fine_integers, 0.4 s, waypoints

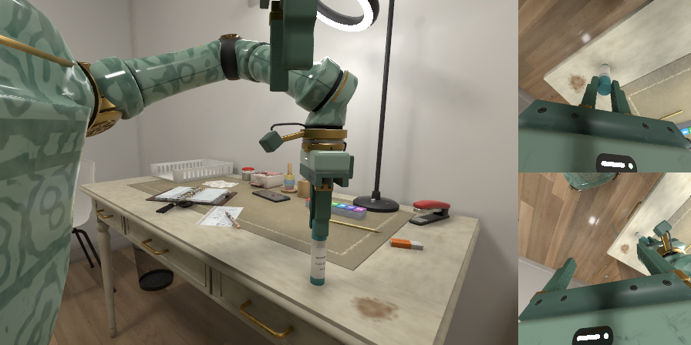R 438 28 307, 0 0 -100, 0 100 0, 110. L 515 175 101, -1 -1 -100, -1 100 -1, 23. Camera 405 -229 254, 3 99 -17, 100 -3 1
43818,2848,30715,19,-31404,7,11000,51470,17541,10074,137,-31332,192,2317

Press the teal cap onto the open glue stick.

43816,2869,30710,23,-31408,5,11000,51472,17573,8679,143,-31336,207,1014
